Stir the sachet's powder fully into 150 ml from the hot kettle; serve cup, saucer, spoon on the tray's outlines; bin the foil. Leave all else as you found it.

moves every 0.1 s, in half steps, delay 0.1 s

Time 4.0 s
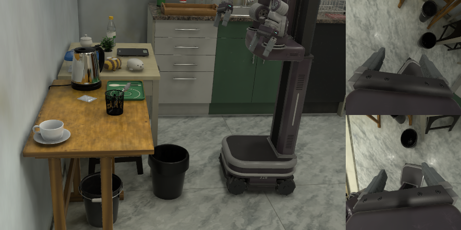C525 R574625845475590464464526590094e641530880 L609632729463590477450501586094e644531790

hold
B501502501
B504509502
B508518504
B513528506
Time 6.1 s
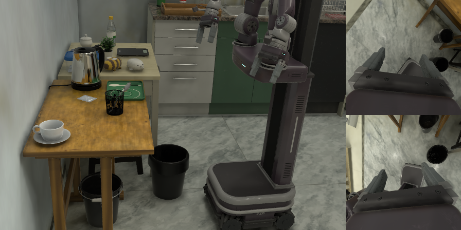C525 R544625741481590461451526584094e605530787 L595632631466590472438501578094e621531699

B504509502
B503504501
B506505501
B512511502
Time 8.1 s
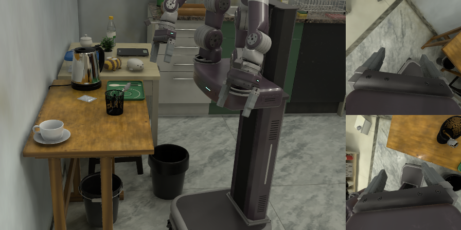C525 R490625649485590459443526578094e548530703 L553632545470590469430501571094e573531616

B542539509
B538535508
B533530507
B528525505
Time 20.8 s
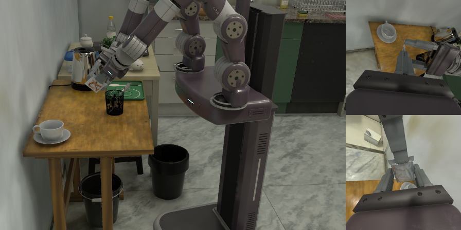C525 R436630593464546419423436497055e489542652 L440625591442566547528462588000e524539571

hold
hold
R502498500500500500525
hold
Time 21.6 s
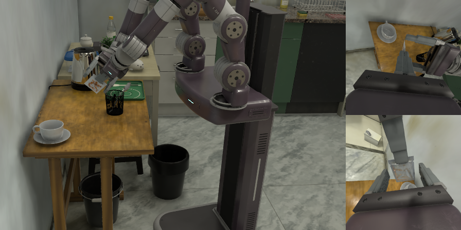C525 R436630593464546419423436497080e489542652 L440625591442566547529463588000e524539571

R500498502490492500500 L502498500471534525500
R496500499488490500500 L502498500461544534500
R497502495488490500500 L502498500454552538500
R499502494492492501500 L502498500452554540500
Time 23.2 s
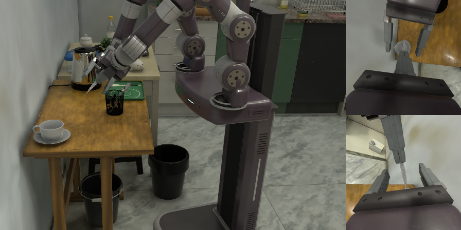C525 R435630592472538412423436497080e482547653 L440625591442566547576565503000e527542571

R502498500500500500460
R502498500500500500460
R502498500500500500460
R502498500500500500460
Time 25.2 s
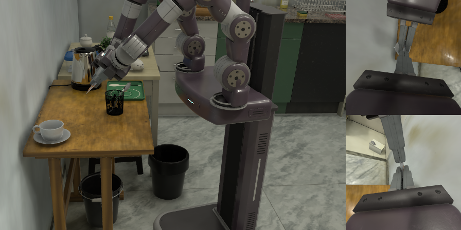C525 R435630592472538412423436497008e482547653 L440624590442567547576564503000e527541571

L516484491
L521476488
L523474484
L521478486
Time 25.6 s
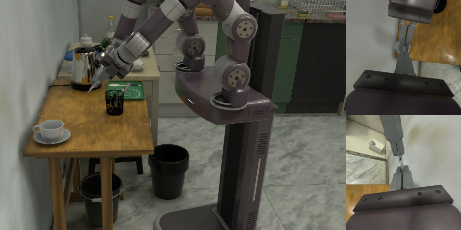C525 R435630592472538412423436497007e482547653 L443621588442566547576565503000e531540571

L514486490
L507494497
hold
hold
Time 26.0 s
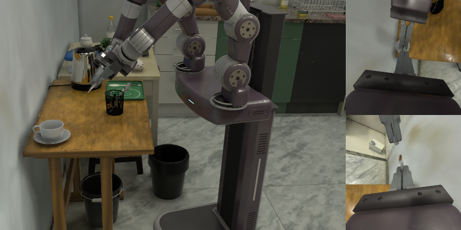C525 R435630592472538412423436497006e482547653 L445618586442566547576565503000e534538571

hold
R480510509507506507500 L504498501
R452522516516512515500
R427530523519516518500
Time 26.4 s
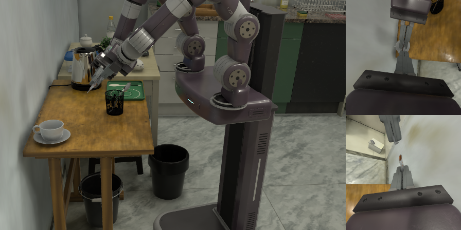C525 R432632593468540414425433497006e480548653 L446618586442566547576565503000e534538571

R411536530521516518500
R404538533521516518500
R404538533519516518500
R404540533519516518500
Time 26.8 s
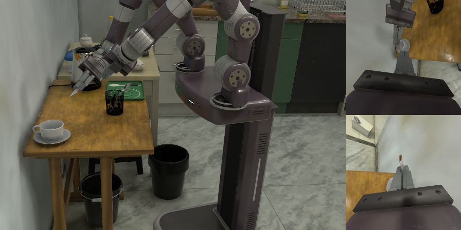C525 R413640599454546424434425494006e473554652 L445618586442566547576564503000e534538571

R406544534519516518500
R408548534521518518500
R417552531521518518500
R436552525517514515500
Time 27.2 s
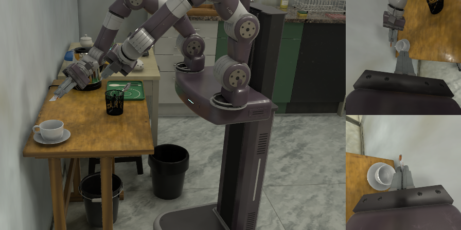C525 R395648604442549435442419491006e466562652 L445618586442566547576565503000e534538571

R458546517512510512500
R480528509
R495510503502504502500
hold
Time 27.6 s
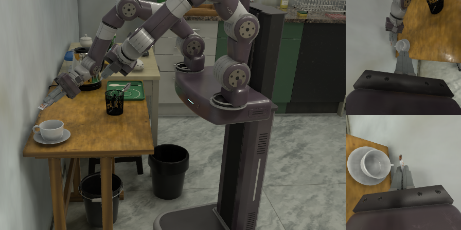C525 R385658608434549443448415487006e460571650 L445618586442566547576564503000e534538571

hold
hold
R502498500
hold
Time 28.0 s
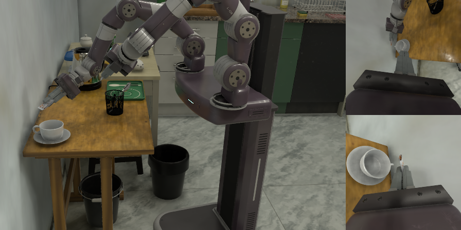C525 R385658608433549444448415488006e460571650 L445618586442566547576564503000e534538571

R502506502504498503500
R499520508513496508500
R494532513520496514500
R491538515523494517500
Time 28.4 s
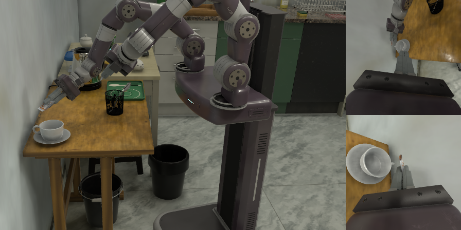C525 R384661609432550445452414482006e459574650 L445618586442566547576564503000e534538571

R496530511525496517500
R501512504524498515500
R504498499520500512500
R502494498518500511500
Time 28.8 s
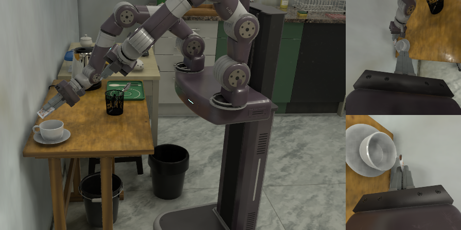C525 R383667611429550451461414467006e459577648 L445618586442566547576564503000e534538571

R502496498518500511500
R502496498520500514500
R502494498520500514500
R502494498518500511500
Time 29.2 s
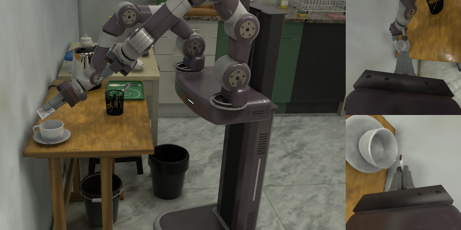C525 R383666610424550459471416454006e461577645 L445618586442566547576564503000e534538571

R504496499518502511500
R505496497518500511500
R503494496518500511500
R502494498520500512500
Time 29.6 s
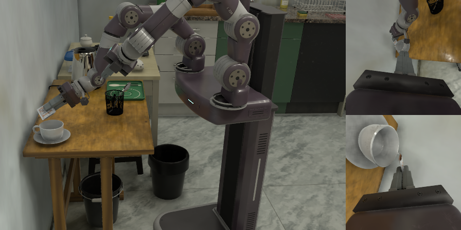C525 R384665610420548465477420444006e462577642 L445618586442566547576564503000e534538571

R504494499520500514500
R504494499518500513500
R505496497518500511500
R503496496518502511500
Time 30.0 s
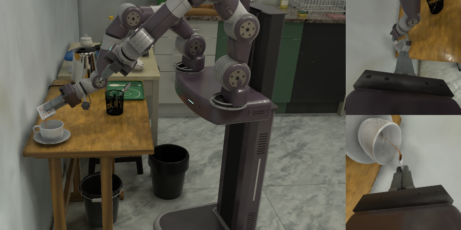C525 R384664609415544472485428432006e464577638 L445618586442566547576564503000e534538571

R503496496518500511500
R505494495518500513500
R505494497518500513500
R505496495520500512500
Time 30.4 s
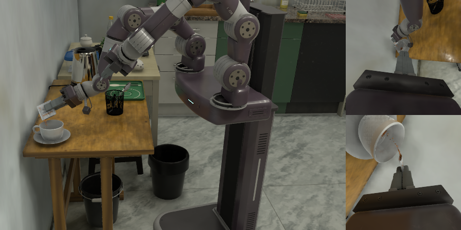C525 R385664608412541477490435424006e465579636 L445618586442566547576564503000e534538571

R505496497520500512500
R505494495518500511500
R505494495518500511500
R505494497518502513500
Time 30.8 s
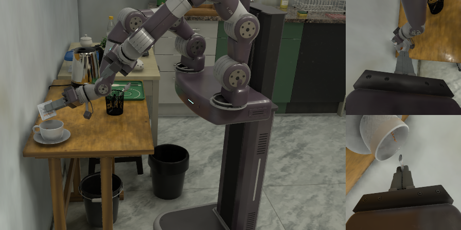C525 R385663607408535483496448415006e466581632 L445618586442566547576564503000e534538571

R505496497518500513500
R505496495518500511500
R505496495520500514500
R505496495522500514500
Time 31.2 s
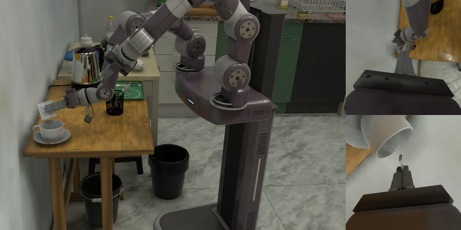C525 R386663606405529487500458409006e466583629 L445618586442566547576564503000e534538571

R505498495522500514500
R505498493522500514500
R505498495520500514500
R505498495518500511500
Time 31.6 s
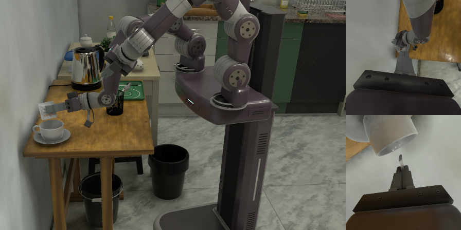C525 R387663605403521491504473404006e467587626 L445618586442566547576564503000e534538571

R505498497511500508500
hold
hold
hold
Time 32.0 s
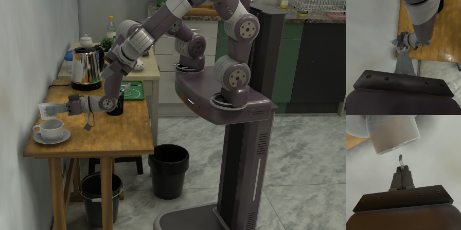C525 R388663604402516492505481402006e467590624 L445618586442566547576564503000e534538571

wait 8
R500480520496506499500
R501464541490512500500
R503466560476524498500
R503482574462534495500
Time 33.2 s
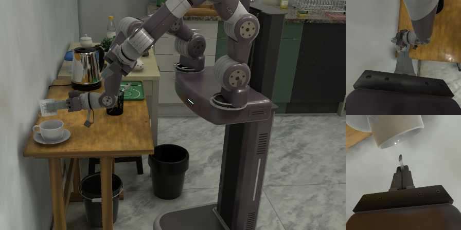C525 R387659608401516495501478402006e467586626 L445618586442566547576564503000e534538571

R503492584456540496500
R503498592456544496500
R504502600456544496500
R505506607454544496500
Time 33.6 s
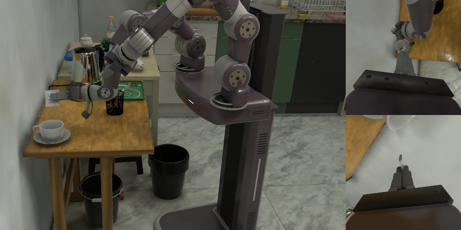C525 R387657627405523519471448419006e467580632 L445618586442566547576564503000e534538571

R506512611454542496500
R506516611456542494500
R508522611456542494500
R508522611456544496500
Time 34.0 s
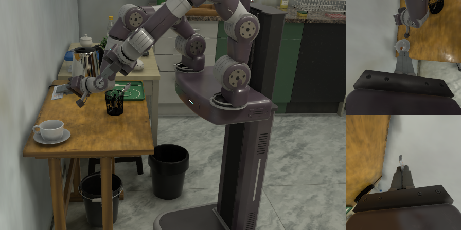C525 R388660648413534536451430448006e465577639 L445618586442566547576565503000e534538571

R508526609454544496500
R507528603454542494500
R509530597456542494500
R510532587456542494500
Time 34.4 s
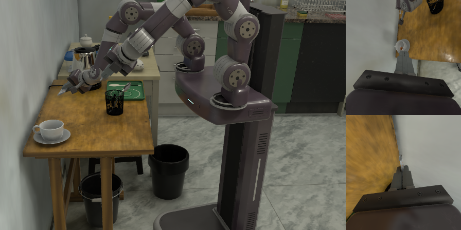C525 R388666671428552546438422491006e462574651 L445618586442566547576565503000e534538571

R510532577456542494500
R510534569456540494500
R508542558464534497500
R505550548472526497500
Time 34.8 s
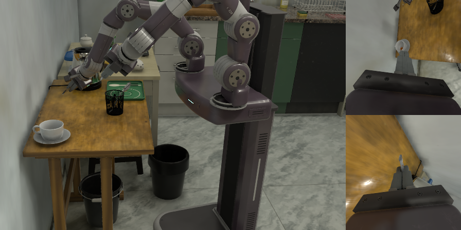C525 R389673688445570546438429534006e459574663 L445618586442566547576565503000e534538571

R505548527484516497500
R504536509
R502526498
R502518498
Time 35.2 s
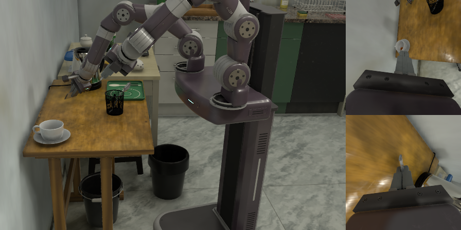C525 R390683695452577542442436551006e456580668 L445618586442566547576564503000e534538571

R502508498
hold
hold
hold
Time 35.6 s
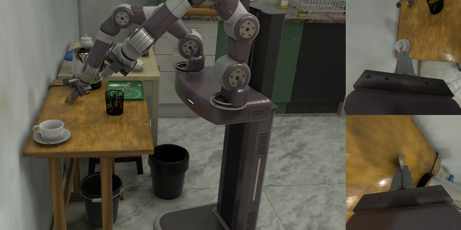C525 R390686695452577543442436551006e455583668 L445618586442566547576564503000e534538571

hold
hold
R502498498
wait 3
R502496498500500502524
hold
hold
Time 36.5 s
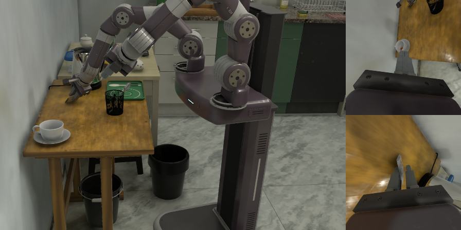C525 R390686694452577542443436551030e455582668 L445618586442566547576564503000e534538571

hold
R507496495
R515492486
R524484480
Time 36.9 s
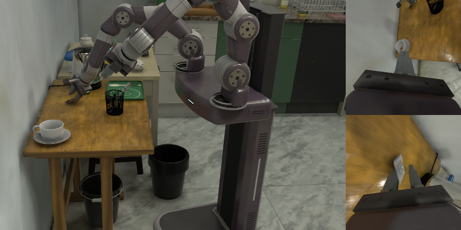C525 R391686694452577542443436551030e456582668 L445618586442566547576564503000e534538571

R531478473
R531456473
R529426477
R529414499507494497500
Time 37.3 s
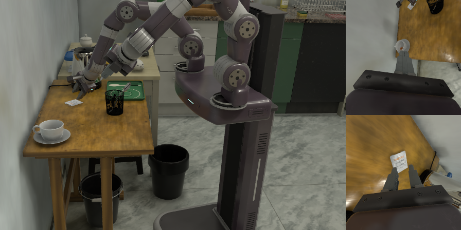C525 R396679689451576542443436551030e459576665 L445618586442566547576564503000e534538571

R530422534520486493500
R533438565532478490500
R536456582541472485500
R538468590548466484500
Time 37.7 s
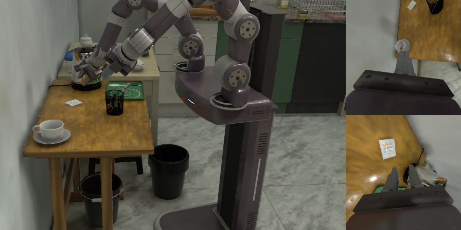C525 R403664697449571548435432532030e467563666 L445618586442566547576564503000e534538571

R541472597550464485500
R544474604548466484500
R545478608547468486500
R545480610547468486500
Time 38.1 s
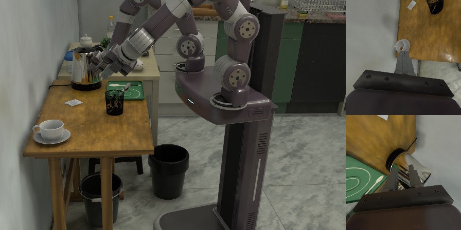C525 R412658721442556558424437485030e474562680 L445618586442566547576564503000e534538571

R541482607545468486500
R539484607545466486500
R537486608547466486500
R533488606547466486500
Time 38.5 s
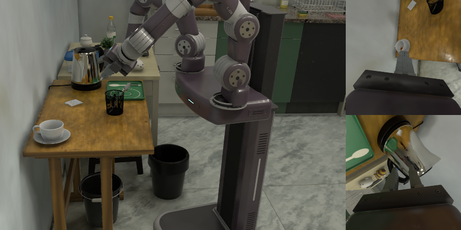C525 R419655745432543559427456447030e480566696 L445618586442566547576564503000e534538571

R528490601549466487500
R520492591549466487500
R511494581547466486500
R501498569541470489500
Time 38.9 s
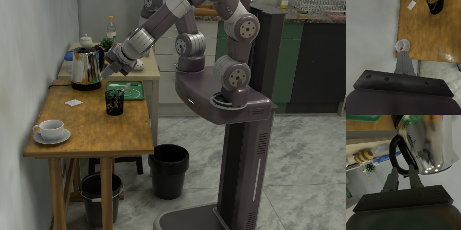C525 R423654763422531554439483422030e486571709 L445618586442566547576564503000e534538571

R489504561526480493500
R486504542513492496500
R492500519
hold
